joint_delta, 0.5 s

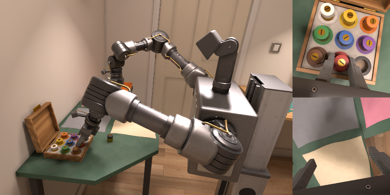R joints 126 29 -128 90 -72 31 145, 570 -304 150, 0 0 -100, 0 -100 0, 110. L joints 108 0 -116 87 -67 -9 4, 627 38 47, 47 6 -88, 12 -99 0, 28. Torso joints 599. Base. Camera 204 772 642, 15 -90 -40, -98 -19 7

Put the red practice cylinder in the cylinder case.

L495499498499502496500472
